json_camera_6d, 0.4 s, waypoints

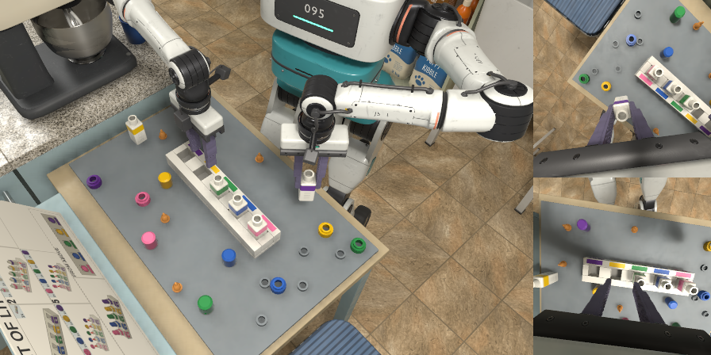R -147 -55 1098, -1 57 82, 65 63 -43, 50. L 90 9 1039, -1 58 82, -100 -3 1, 33. Base. Camera 1019, 1 -57 -82
{"right": {"position": [-0.147, -0.055, 1.098], "rotation": [0.762, -0.528, 0.375, 0.648, 0.629, -0.429], "gripper": 0.050}, "left": {"position": [0.090, 0.009, 1.039], "rotation": [-0.029, 0.817, -0.576, -1.000, -0.029, 0.009], "gripper": 0.033}, "base": [0.000, 0.000, 0.000]}

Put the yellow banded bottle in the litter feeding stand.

{"right": {"position": [-0.147, -0.055, 1.098], "rotation": [0.762, -0.528, 0.376, 0.648, 0.630, -0.428], "gripper": 0.050}, "left": {"position": [0.091, -0.003, 1.023], "rotation": [-0.028, 0.818, -0.575, -1.000, -0.026, 0.012], "gripper": 0.026}, "base": [0.000, 0.000, 0.000]}
